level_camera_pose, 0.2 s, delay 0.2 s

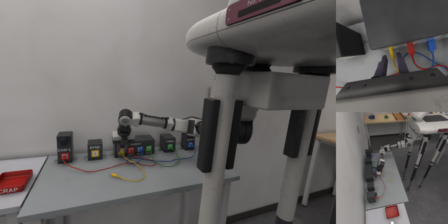R -231 407 966, -16 91 38, 93 1 37, 26. Base. Camera 468, 1 18 98, 100 -6 0
R442602492484591538593501537026 B500500500

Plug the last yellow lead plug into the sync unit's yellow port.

R445595473471588537579500561026
